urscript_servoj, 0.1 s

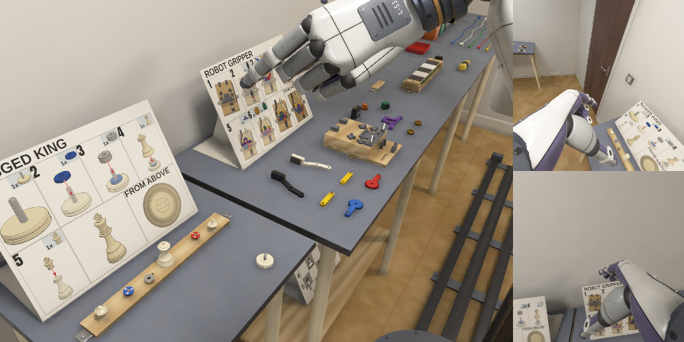R joints 86 44 -78 124 -145 69 -57, 576 -46 492, 39 65 -66, 91 -39 15, 96, tips 15 -12 123, 21 106 124, 4 106 125, -13 107 122, -28 104 102. L joints -43 53 96 140 65 -97 96, 305 530 545, 73 -13 -67, -15 -99 2, 66, tips 15 10 124, 15 -99 125, 6 -44 74, -10 -40 67, -21 -39 61. Torso joints 904. Camera 81 928 719, 44 -69 -57, -83 -56 3
servoj([1.5035, 0.7697, -1.3650, 2.1633, -2.5334, 1.2106, -0.9869]) # right
rq_move(0) # right
set_thumb([0.015, -0.012, 0.123]) # right
set_index([0.021, 0.106, 0.124]) # right
set_middle([0.004, 0.106, 0.125]) # right
set_ring([-0.013, 0.107, 0.122]) # right
set_little([-0.028, 0.104, 0.102]) # right
servoj([-0.7426, 0.9303, 1.6819, 2.4504, 1.1361, -1.6972, 1.6743]) # left
rq_move(79) # left
set_thumb([0.015, 0.010, 0.124]) # left
set_index([0.015, -0.099, 0.125]) # left
set_middle([0.006, -0.044, 0.074]) # left
set_ring([-0.010, -0.040, 0.067]) # left
set_little([-0.021, -0.039, 0.061]) # left
set_torso([0.904])

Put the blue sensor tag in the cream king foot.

servoj([1.5038, 0.7695, -1.3649, 2.1625, -2.5329, 1.2103, -0.9873]) # right
servoj([-0.7658, 0.8989, 1.5519, 2.4859, 1.0060, -1.6339, 1.7504]) # left
rq_move(123) # left
set_thumb([0.015, -0.002, 0.124]) # left
set_index([0.015, -0.086, 0.125]) # left
set_middle([0.006, -0.043, 0.074]) # left
set_ring([-0.010, -0.041, 0.066]) # left
set_little([-0.021, -0.039, 0.060]) # left
